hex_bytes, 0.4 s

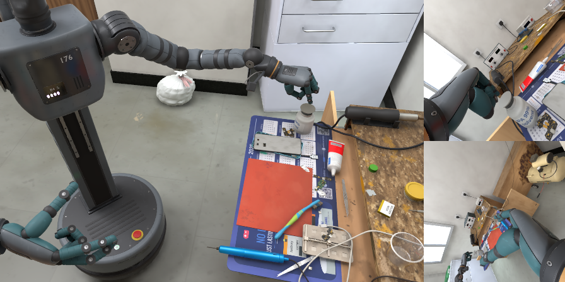R -211 519 314, 74 -2 67, 62 39 -68, 96, tips 15 -12 123, 24 105 124, 6 106 125, -10 40 66, -22 39 60. L 304 695 828, 57 82 -7, -73 54 43, 0, tips 21 -44 81, 17 -48 125, 6 -43 74, -10 -40 67, -22 -38 59. Camera 820, 0 73 69, 100 0 0

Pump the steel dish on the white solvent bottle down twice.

8008008008008008000008008008008008008008008008008008008008008008008498908D8800800800FFF800800800800800800800800800800800800800800800
